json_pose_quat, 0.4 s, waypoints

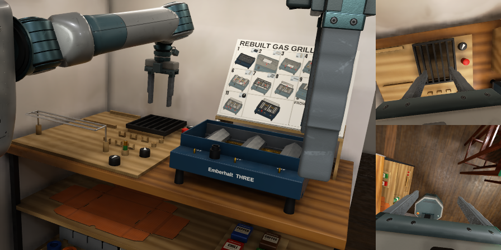R 667 -94 361, 0 0 -100, 0 -100 0, 128. L 124 918 133, 0 0 -100, 99 -13 0, 73. Base. Camera 644 -469 468, -26 92 -27, 95 29 8
{"right": {"position": [0.667, -0.094, 0.361], "rotation": [0.001, 1.000, 0.000, -0.001], "gripper": 0.128}, "left": {"position": [0.124, 0.918, 0.133], "rotation": [0.000, 0.752, 0.659, -0.003], "gripper": 0.073}, "base": [0.000, 0.000, 0.000]}

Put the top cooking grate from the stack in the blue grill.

{"right": {"position": [0.668, -0.095, 0.361]}, "left": {"position": [0.118, 0.926, 0.049], "rotation": [-0.001, 0.752, 0.659, 0.001]}}
